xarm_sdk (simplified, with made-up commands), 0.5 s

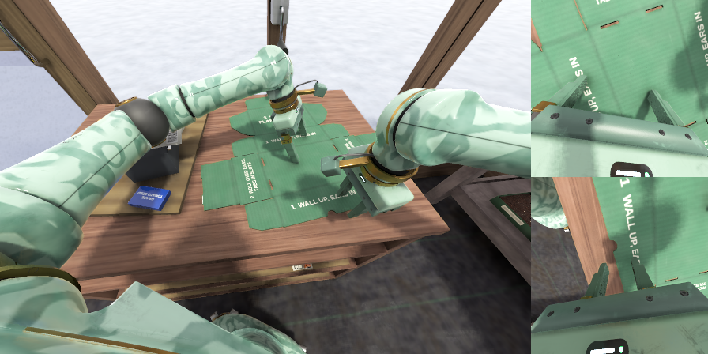R 477 -69 37, 7 5 -100, 80 59 8, 40. L 636 78 18, 3 -42 -91, -100 -6 0, 109. Base. Camera 238 27 372, 56 22 -80, 37 -93 0
right.set_servo_cartesian([477.1, -68.8, 36.9, 175.3, -0.1, 126.6])
right.set_gripper_position(313)
left.set_servo_cartesian([635.8, 78.3, 17.8, -179.8, -24.6, -86.7])
left.set_gripper_position(839)
base.move(0.0, 0.0, 0.0)

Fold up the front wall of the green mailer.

right.set_servo_cartesian([483.1, -66.9, 23.7, 175.4, -0.1, 127.0])
left.set_servo_cartesian([635.5, 77.9, 8.6, -179.3, -24.1, -87.1])
left.set_gripper_position(850)
